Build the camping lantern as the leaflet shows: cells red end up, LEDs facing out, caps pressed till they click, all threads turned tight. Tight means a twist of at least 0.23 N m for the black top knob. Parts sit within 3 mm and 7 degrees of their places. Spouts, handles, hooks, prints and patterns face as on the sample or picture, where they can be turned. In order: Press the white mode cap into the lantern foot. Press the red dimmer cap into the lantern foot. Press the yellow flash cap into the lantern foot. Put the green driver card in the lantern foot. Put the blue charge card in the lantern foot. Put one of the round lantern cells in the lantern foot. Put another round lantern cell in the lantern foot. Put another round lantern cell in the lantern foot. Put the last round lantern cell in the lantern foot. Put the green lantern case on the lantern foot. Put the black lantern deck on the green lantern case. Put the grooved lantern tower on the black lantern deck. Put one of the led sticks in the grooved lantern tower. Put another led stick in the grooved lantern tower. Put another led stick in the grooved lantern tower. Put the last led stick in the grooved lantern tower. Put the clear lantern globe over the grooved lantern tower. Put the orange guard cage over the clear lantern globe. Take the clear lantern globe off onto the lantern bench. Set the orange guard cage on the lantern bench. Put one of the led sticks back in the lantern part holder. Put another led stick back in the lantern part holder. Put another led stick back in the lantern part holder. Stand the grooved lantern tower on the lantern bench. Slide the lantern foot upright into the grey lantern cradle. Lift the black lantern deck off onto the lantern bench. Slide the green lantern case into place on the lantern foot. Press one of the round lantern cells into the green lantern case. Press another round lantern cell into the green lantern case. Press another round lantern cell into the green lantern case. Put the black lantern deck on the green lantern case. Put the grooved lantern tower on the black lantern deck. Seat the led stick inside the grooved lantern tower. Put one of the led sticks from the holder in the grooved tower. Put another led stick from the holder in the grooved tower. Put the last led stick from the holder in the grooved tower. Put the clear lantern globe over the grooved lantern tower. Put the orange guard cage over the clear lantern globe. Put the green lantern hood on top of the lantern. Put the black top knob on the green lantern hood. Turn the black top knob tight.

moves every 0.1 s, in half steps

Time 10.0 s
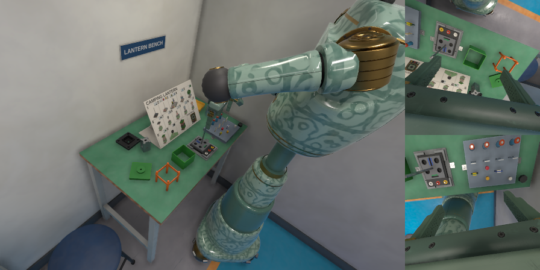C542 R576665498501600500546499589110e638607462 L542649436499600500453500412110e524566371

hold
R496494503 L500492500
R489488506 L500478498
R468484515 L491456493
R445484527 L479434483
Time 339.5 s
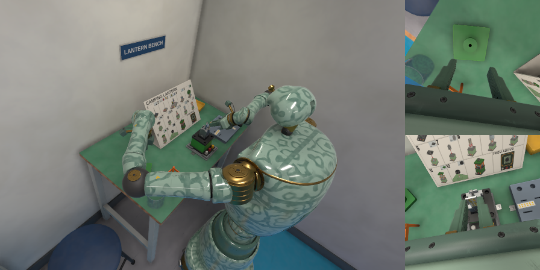C542 R547679468440569541557501582018e626642502 L466698414500600500506500600058e477646342

R500514502
R500514500
hold
hold
R502500500
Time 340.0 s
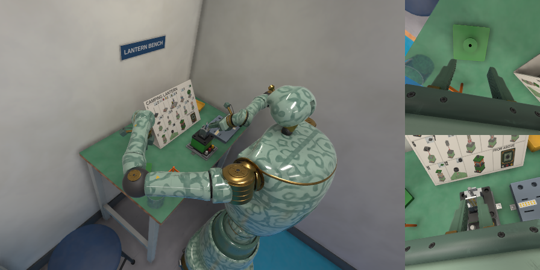C542 R546682469441569540556500583018e626643501 L466698414500600500506500600058e477646342

hold
R500502500
R500510498
R500522498
R500534500
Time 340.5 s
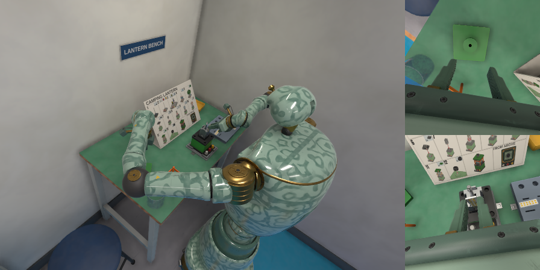C542 R546684469441569540556500583018e626645501 L466698414500600500506500600058e477646342

R500540500
R500532500
R502522498
R502512500
hold
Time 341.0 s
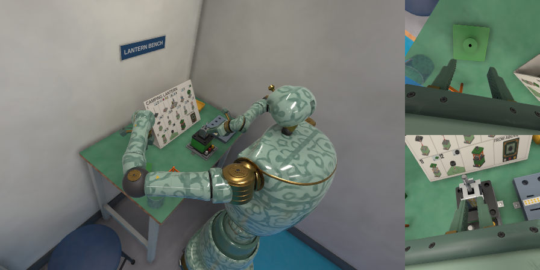C542 R546692469440569541556500583018e628650500 L466698414500600500506500600058e477646342

R502502500498500498500
hold
hold
R500502500500500498510
R500502500500500498508
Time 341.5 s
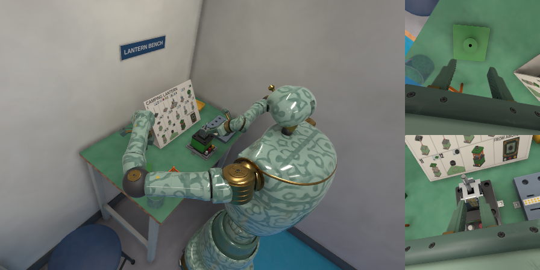C542 R546692469440569540556501583024e628650500 L466698414500600500506500600058e477646342

hold
hold
hold
hold
hold
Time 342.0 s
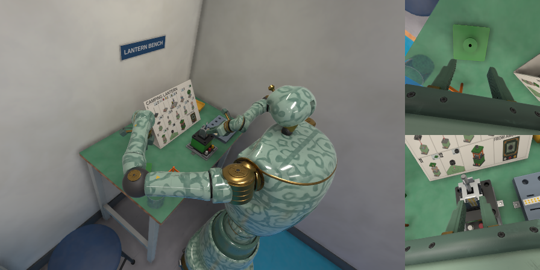C542 R546692469441570540556500583026e628650500 L466698414500600500506500600058e477646342

hold
hold
hold
hold
hold
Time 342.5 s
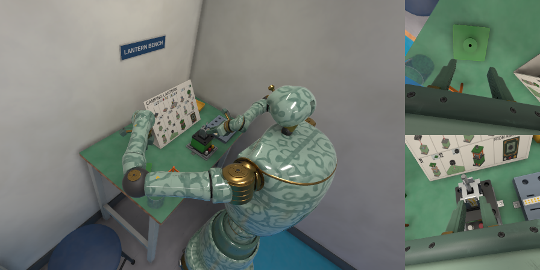C542 R546692469441570540556500583026e628650500 L466698414500600500506500600058e477646342

hold
hold
R502486500
R502474500
R502466502500500498500
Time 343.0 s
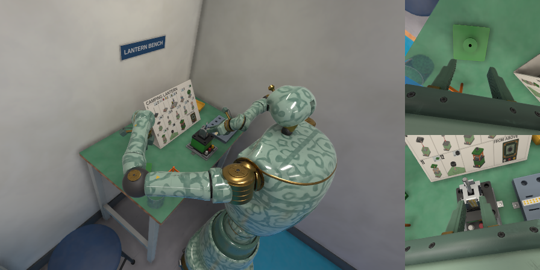C542 R546689469441570540556500583026e627649500 L466698414500600500506500600058e477646342

R507466509497500494504
R520474527490500485500
R537486545484500474500
R550492561478500463500
R560496574473500456500
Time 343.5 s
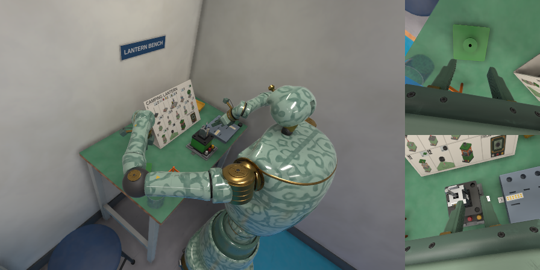C542 R554684478455584531556499583030e637639503 L467698414500600500506500600058e477646342

R565500579469500454500
R567504581468500452500
R567508581468498452500
R567512579468498452500
R567518579470498452500
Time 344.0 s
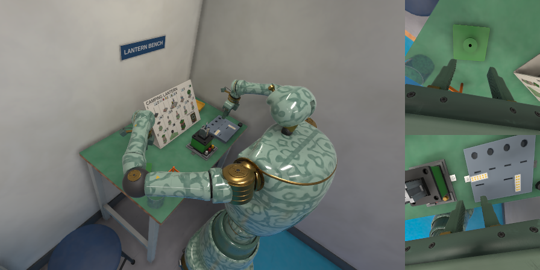C542 R572685500495600502555501583030e647632503 L466698414500600500506500600058e477646342

R565524579473498454500
R560534576475500453500
R560544574475500455500
R555558566477498459500
R548570559482498464500
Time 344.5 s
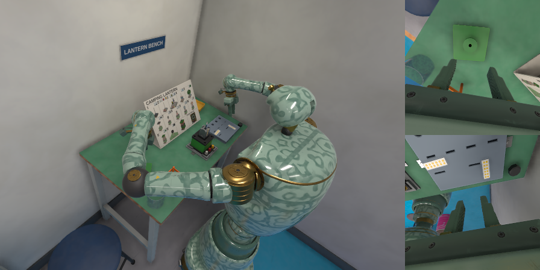C542 R589696520534591476555501583030e635633503 L466698414500600500506500600058e477646342

R535580543488498474500
R523586529493498481500
R514576514498498488500
R505556505
R502534500502498498500
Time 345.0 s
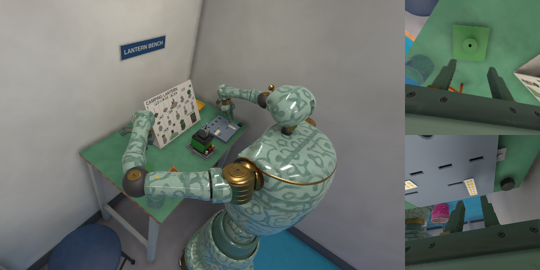C542 R594715527547583469555500584030e621647499 L466698414500600500506500600058e477646342

R502518500
R500508500
hold
hold
hold
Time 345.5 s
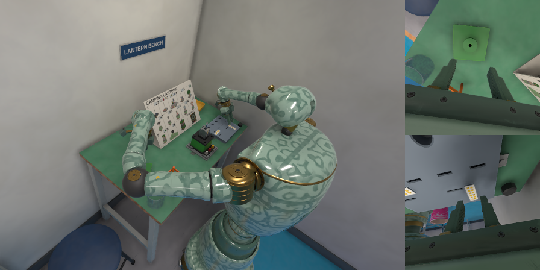C542 R594718527548582470554499584030e619648499 L466698414500600500506500600058e477646342

R500512500
R500524500
R498530498
R498526500
R500516500
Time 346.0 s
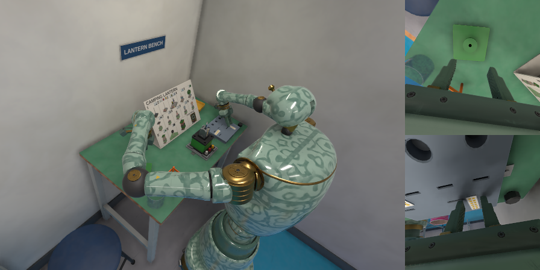C542 R594723527548582470554499584030e616652497 L466698414500600500506500600058e477646342

hold
hold
R502500500500500500485
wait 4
R500500498500500500496
hold
hold
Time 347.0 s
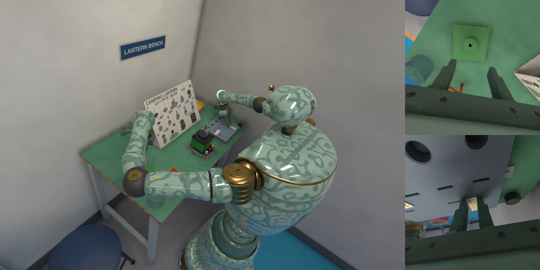C542 R594724527548582470554499584018e616653496 L466698414500600500506500600058e477646342

R502500500
R502498500
R502486500
R500468500
R497440496503498504500
R495414493503494506500
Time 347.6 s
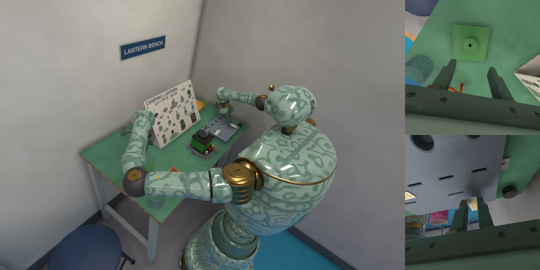C542 R594717527547583471554499584018e620648499 L466698414500600500506500600058e477646342

R490400489505488509500
R483398482506482515500
R472400474510474525500
R463408467513466532500
R453420459512458541500
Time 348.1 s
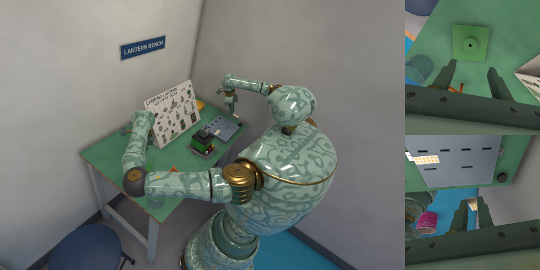C542 R587691522535593488535499594018e636632504 L466698414500600500506500600058e477646342

R446432454509452547500
R444446450506452550500
R441458448502452550500
R441468446498450551500
R443474444492450550500
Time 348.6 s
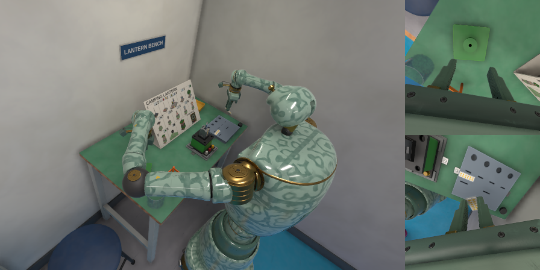C542 R573678510497600501495499600018e647634503 L466698414500600500506500600058e477646342

R442480440488450550500
R442484438483452549500
R444488436479452548500
R446492436473450547500
R449496435470450543500
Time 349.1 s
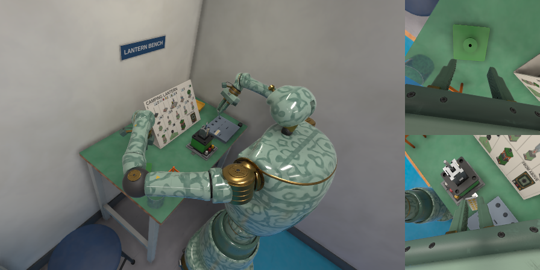C542 R558674494458588477451500587018e651645502 L466698414500600500506500600058e477646342

R451498435468452539500
R456502440467456535500
R463508447468462529500
R476516463476474518500
R487522480487486510500
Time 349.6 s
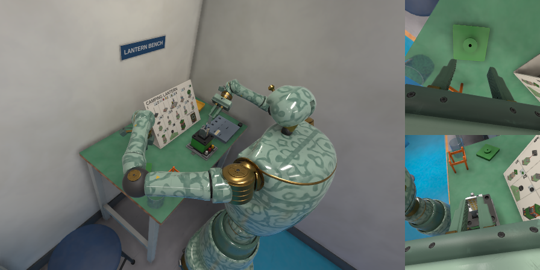C542 R546676478452559435419500559018e641658499 L466698414500600500506500600058e477646342

R497518492495494505500
R500514498
hold
hold
hold
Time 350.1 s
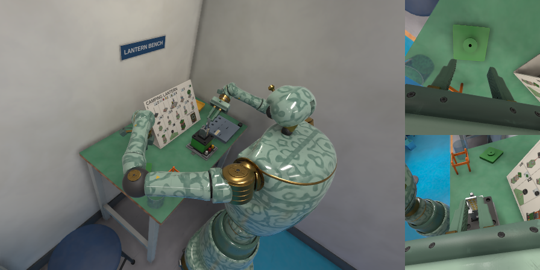C542 R545679477453556432418500557018e640660498 L466698414500600500506500600058e477646342

R502506502
R502512502500498498500
R502514500
R500514500
hold
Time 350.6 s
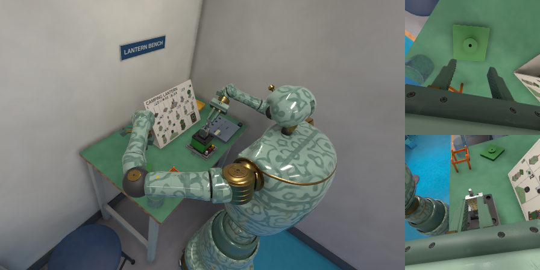C542 R545682477454556431417501556018e640661497 L466698414500600500506500600058e477646342

R502502500
hold
hold
hold
hold
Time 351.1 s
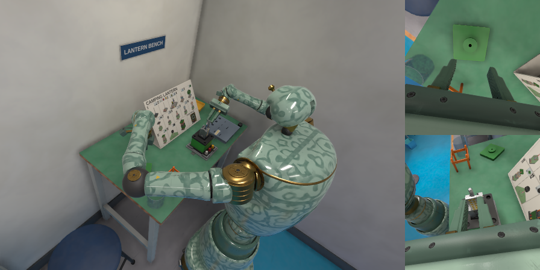C542 R545682477454557432417501556018e640662497 L466698414500600500506500600058e477646342

hold
hold
hold
hold
hold
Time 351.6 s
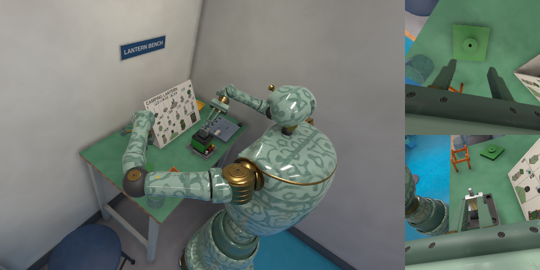C542 R545682477454557432417501556018e640662497 L466698414500600500506500600058e477646342

hold
hold
hold
hold
hold
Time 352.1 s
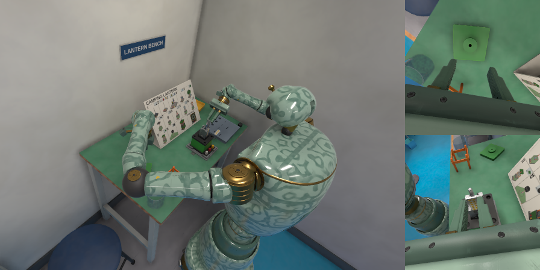C542 R545682477454557432417501556018e640662497 L466698414500600500506500600058e477646342

R500512498
R500524498502500500500
R500534498
R500538498502500500500
R500534498
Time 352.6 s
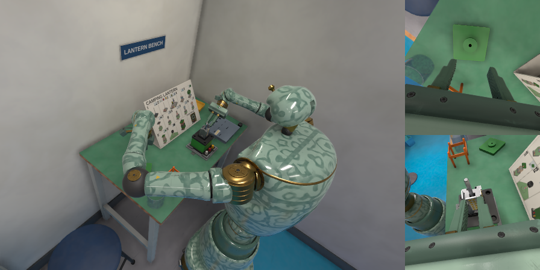C542 R545690477454558432417500556018e640665496 L466698414500600500506500600058e477646342

R500522498
R500510498
hold
R502502500
hold
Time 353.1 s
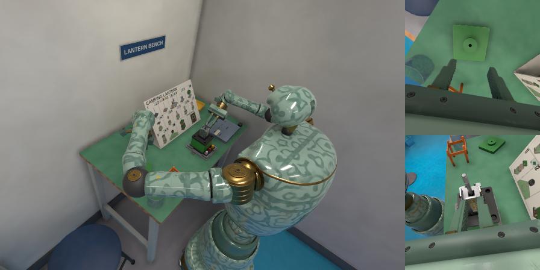C542 R545692477454557432417500556018e640666495 L466698414500600500506500600058e477646342

R502502500500500500510
R502502500500500500508
hold
hold
hold
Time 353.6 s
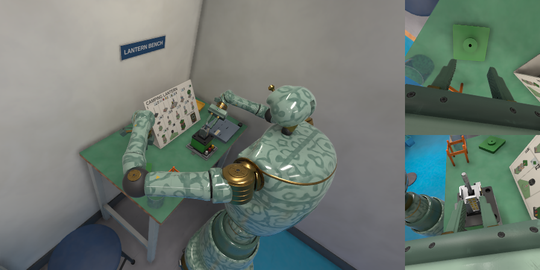C542 R545693477454557432417500556026e640666495 L466698414500600500506500600058e477646342

hold
hold
hold
hold
R500486498
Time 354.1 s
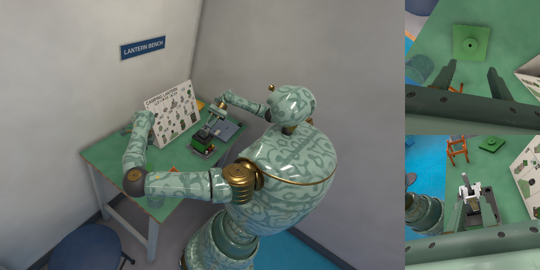C542 R545693477454557432417500556026e640666495 L466698414500600500506500600058e477646342

R502472500
R507462505502500500500
R514458514504500497504
R532468538506498497500
R550480561507498495500
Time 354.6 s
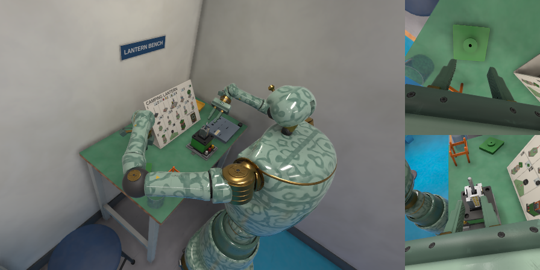C542 R550683483456560434417500556030e642661498 L466698414500600500506500600058e477646342

R562496575509498495500
R565512579511498494500
R562534575511498494500
R557552568509498495500
R549572557507498495500
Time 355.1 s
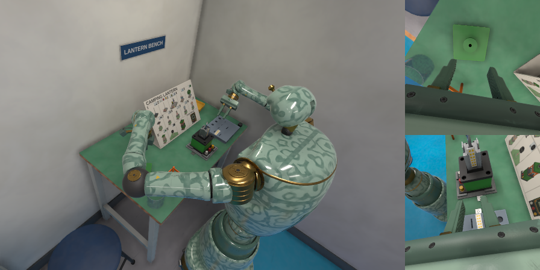C542 R567691503460568439416499554030e650657498 L466698414500600500506500600058e477646342

R538586547507498495500
R525594531
R515592518504500499500
R507576509
R502556502
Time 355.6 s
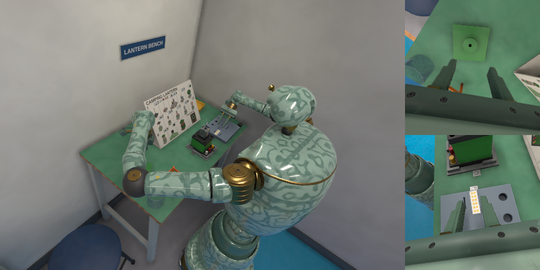C542 R572714509462571440415499553030e648664495 L466698414500600500506500600058e477646342

R500534500
R500516500
R500506500
hold
hold
hold
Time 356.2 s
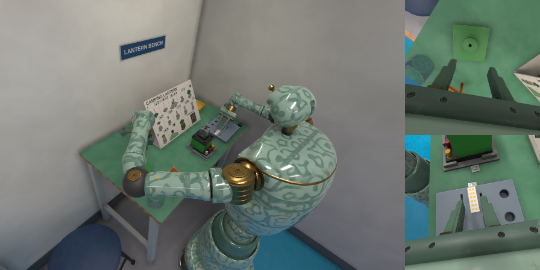C542 R572718509462571441416499554030e647666494 L466698414500600500506500600058e477646342

R502510500
R502522500
R502528498500502498500
R500524498
R500514498
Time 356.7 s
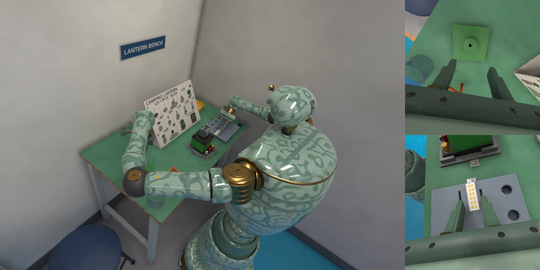C542 R572724509462571441416500554030e645669493 L466698414500600500506500600058e477646342

hold
R502500500
R502500500500500500485
hold
hold
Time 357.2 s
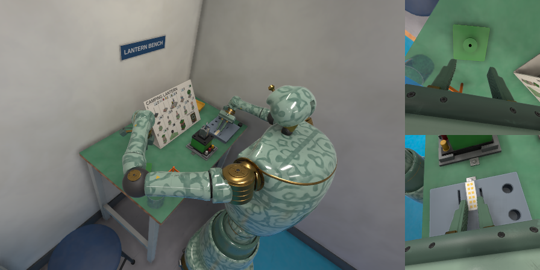C542 R572724509462571441416500554019e645669493 L466698414500600500506500600058e477646342

R500498500
hold
R500498500500500500496
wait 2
R500486498
R500468498
R499440496e520470513
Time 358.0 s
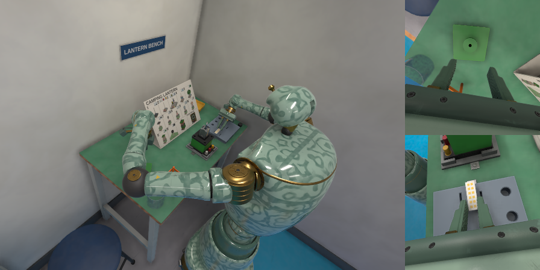C542 R572720509462571441416500554018e646668494 L466698414500600500506500600058e477646342

R499418494
R496402486502498498500
R490398477506498497500
R485402468513500492500
R482410462520500487500
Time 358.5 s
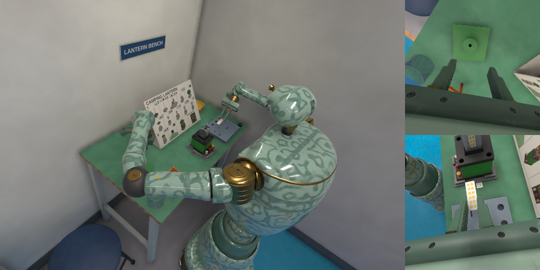C542 R570696504464576446416500555018e652656498 L466698414500600500506500600058e477646342

R479422459533500477500
R477436455546500469500
R479452457553500465500
R484462460557500463500
R487470466559500463500
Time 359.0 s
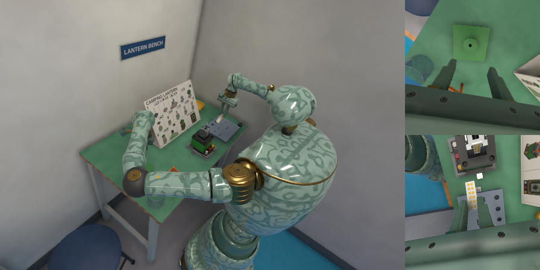C542 R563679492493599489416500555018e640641503 L466698414500600500506500600058e477646342

R487476468557500463500
R487478466557502463500
R488478461559502461500
R487480455557500461500
R486480448555502463500e365388414
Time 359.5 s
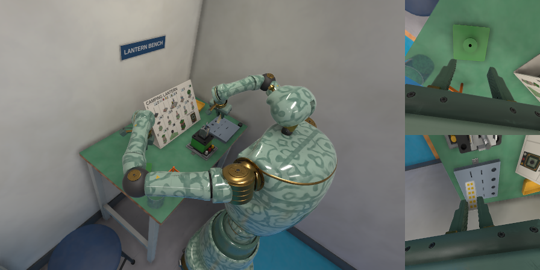C542 R559673481528587541417501555018e609617496 L466698414500600500506500600058e477646342

R481484432548502468500e369398387
R473490419537502476500e382432377
R460502427519500489500e412476400
R445512446506500497500e439506431
R434516480e458532462
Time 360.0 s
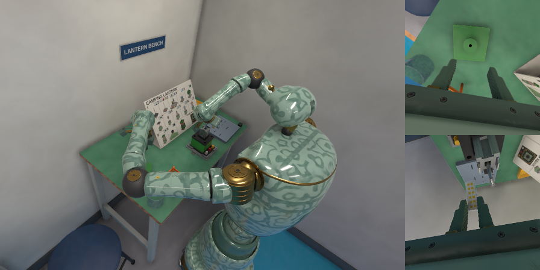C542 R548673464541570559418501557018e581603469 L466698414500600500506500600058e477646342

R430516505
R448520514
R471522511498498502500
R491518505
R500512502
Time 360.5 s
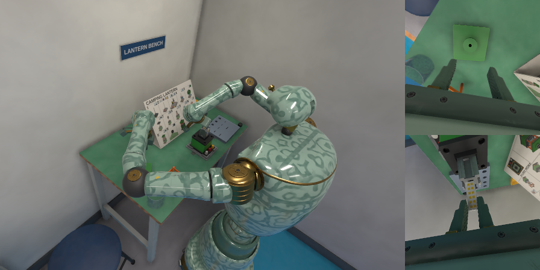C542 R538678466540571558418501557018e576611465 L466698414500600500506500600058e477646342

R500506500
hold
hold
hold
R502506500
R502512500
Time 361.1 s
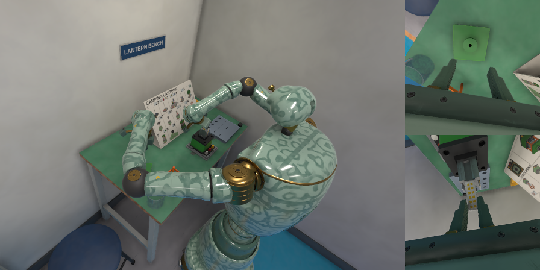C542 R538679466540571558417501556018e575612466 L466698414500600500506500600058e477646342

R500514500
R500514500
hold
hold
hold
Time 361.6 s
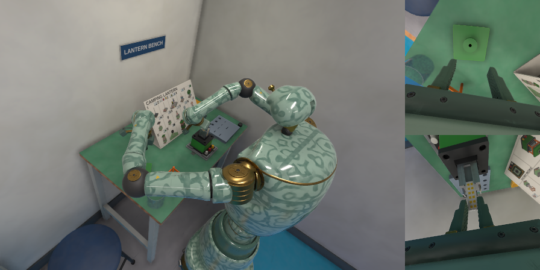C542 R538682467540571558417501556018e575615466 L466698414500600500506500600058e477646342

R502512500
R502526500
R500536500
R500540498498500500500
R502532498
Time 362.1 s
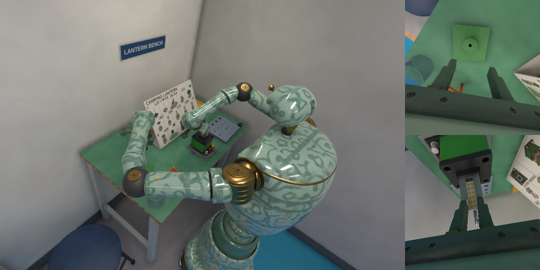C542 R538690467541571557418502557018e574620466 L466698414500600500506500600058e477646342

R502522500
R502510500
hold
R502504500
hold
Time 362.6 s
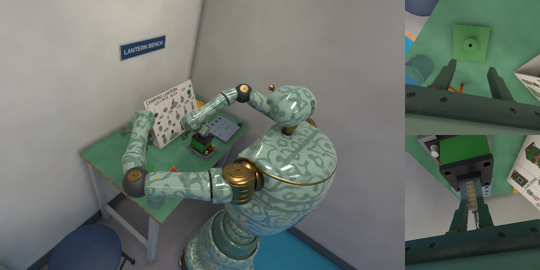C542 R538692467540571558417501556018e574622466 L466698413500600500506500600058e477646342

hold
hold
hold
R502504500498500500510
R502504500498500500508
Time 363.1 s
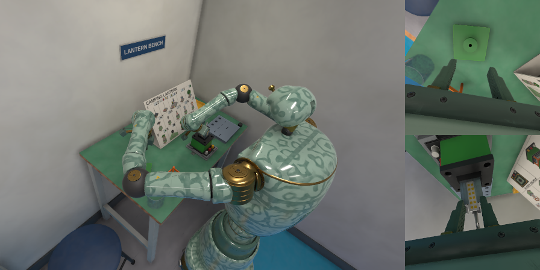C542 R538692466540571558417501556028e574622466 L466698414500600500506500600058e477646342

hold
hold
hold
hold
hold
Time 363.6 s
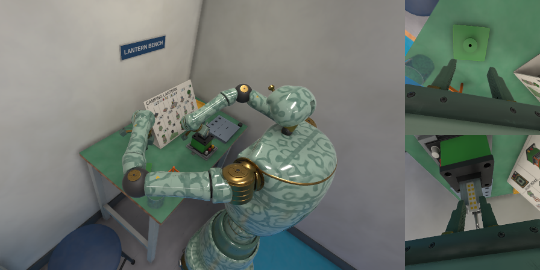C542 R538692467540571557417501556026e574623466 L466698414500600500506500600058e477646342

hold
hold
R500486500 L507492491500496500538
R500470500 L513486478500492500500
R502448498 L527482453500484500500
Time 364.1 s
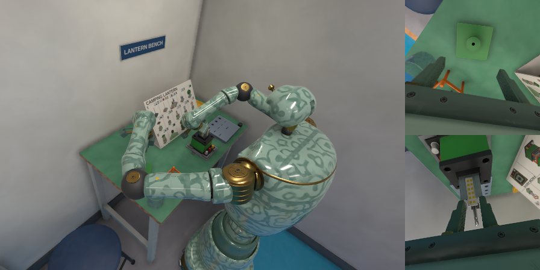C542 R538688467540571557417501556026e574620466 L468696410500600500501500600096e477645339

R502434500 L540484431500476500500
R504440501e510460502 L548492416500470500500
R507456509498500502500 L554500407500468498500
R519472529493500505500 L556508404498466498500
R534482547485500508500 L556518406498466498500
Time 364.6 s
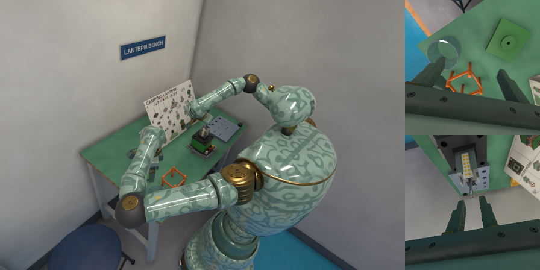C542 R540676469538574556417501556026e579610470 L480695389499600501476499597096e480640316

R546490564482500513500 L551534413498470500500
R554494575478500516500 L545546424500474500500
R555498579476502516500e607530593 L531552451500482498500
R555502579476502516500 L515548477498492498500
R555508581476500516500 L505534491
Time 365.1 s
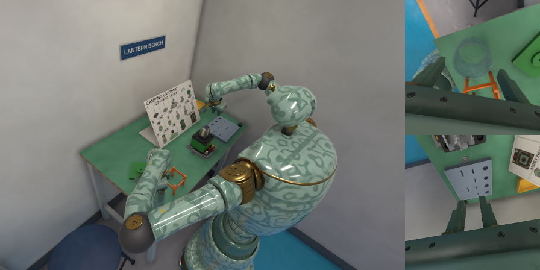C542 R555675491525589537417500556026e606615494 L489708373499600500457500590096e487639301

R555510579476500516500 L502518498500498500500
R554512577476500516500
R552514577478500517500 L500502500500500500500
R552520575478502517500
R552528575478502516500
